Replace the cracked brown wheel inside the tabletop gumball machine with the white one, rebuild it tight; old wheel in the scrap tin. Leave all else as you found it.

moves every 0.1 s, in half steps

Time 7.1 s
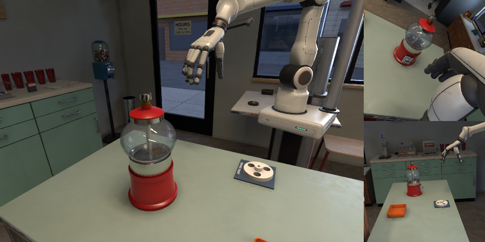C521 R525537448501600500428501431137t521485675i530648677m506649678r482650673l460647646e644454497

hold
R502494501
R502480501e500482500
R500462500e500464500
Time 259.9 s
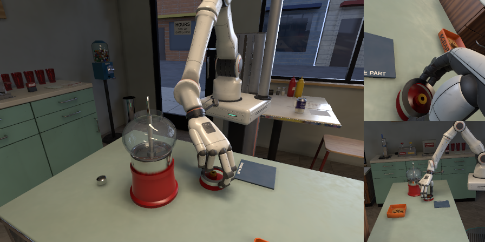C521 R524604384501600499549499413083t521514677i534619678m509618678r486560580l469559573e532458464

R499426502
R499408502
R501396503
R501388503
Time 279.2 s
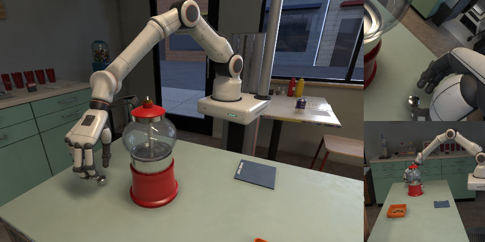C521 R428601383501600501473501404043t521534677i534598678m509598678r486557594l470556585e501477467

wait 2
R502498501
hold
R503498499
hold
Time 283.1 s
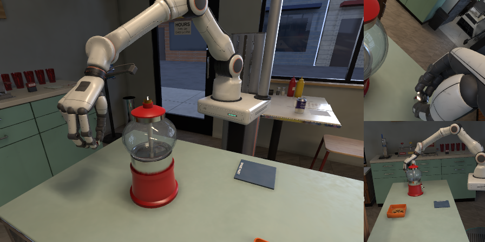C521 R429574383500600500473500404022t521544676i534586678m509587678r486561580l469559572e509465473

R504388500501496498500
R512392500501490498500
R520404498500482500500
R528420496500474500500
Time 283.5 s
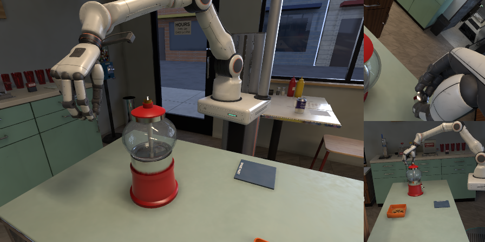C521 R431548383500600500480500402022t521544676i534586678m509587678r486561580l469559572e514460477

R535440492501468498500
R539460493501464498500
R541474494501462498500
R542478492499462497500
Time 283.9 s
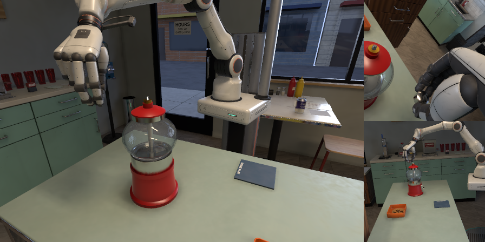C521 R439538381499600500506500400022t521544676i534586678m509587678r486561580l469559572e514460476

R542482492499462497500
R541482494501462498500
R541482494501462498500
R542482492501462498500
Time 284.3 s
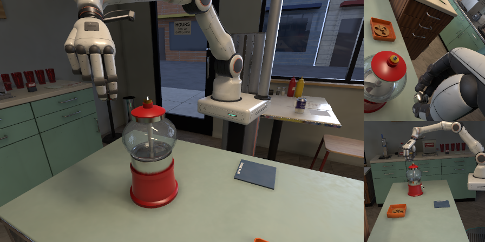C521 R447534380499600500533500406022t521544676i534586678m509587678r486561580l469559572e513462474

R542482492499462497500
R542482492499462497500
R541484494501462498500t503522494
R541482494501462498500
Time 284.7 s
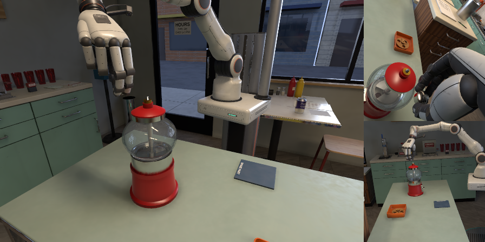C521 R456530378499600499559500419022t521544676i534586678m509587678r486561580l469559572e512465470

R542482492502462497500
R542482492502462497500
R542484492501462498500
R541482494501462498500
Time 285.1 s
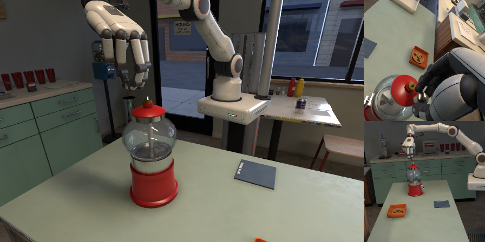C521 R465527376500600500579500439022t522544677i534586678m509587678r486561580l469559572e510470464

R541482494501462498500
R539486493501466498500
R532496493501472498500
R524508498501478498500
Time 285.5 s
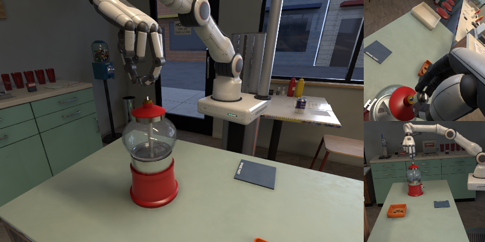C521 R472524374500600499592500461022t522544677i534586678m509587678r486561580l469559572e510476458

R514524499502486497500
R509530501
R503520502501498498500
R502504504
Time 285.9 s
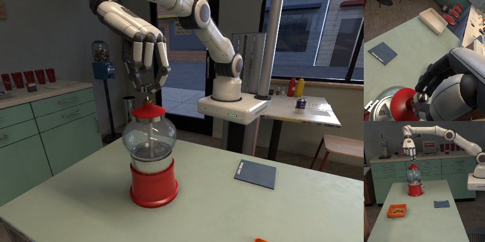C521 R474529374501600500594499467022t522544677i534586678m509587678r486561580l469559572e510478456

hold
hold
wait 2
R500498504
hold
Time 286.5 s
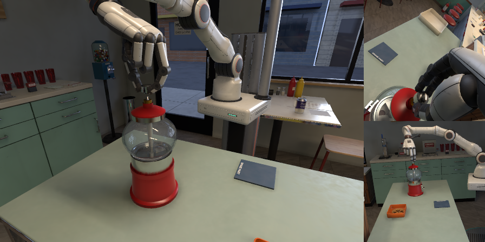C521 R474529374501600500594499467022t522544677i534586678m509587678r486561580l469559572e510478456

R500498504
hold
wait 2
R501504503
R501510503501500498500
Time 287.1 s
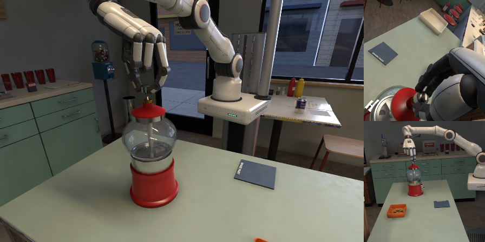C521 R474529374501600500594499467022t522544677i534586678m509587678r486561580l469559572e510478456

R501510503
R501508503
R501506503
R502506501
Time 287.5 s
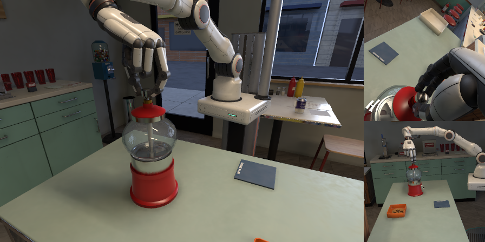C521 R474532374502600501594499467022t522544677i534586678m508587678r486561580l469559572e509478456

hold
R502500504
hold
hold
